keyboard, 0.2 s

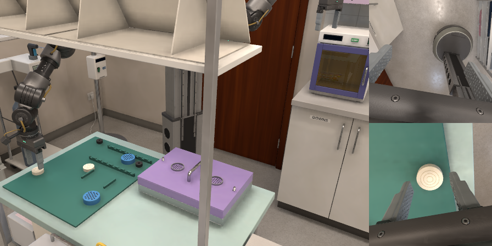R -569 709 1104, 0 100 0, -85 0 53, 55. L 630 249 1520, 0 100 0, -83 0 -56, 110. Base. Camera 760, 1 43 90, 100 -1 0

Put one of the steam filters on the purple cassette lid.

R> d2 f10 w2
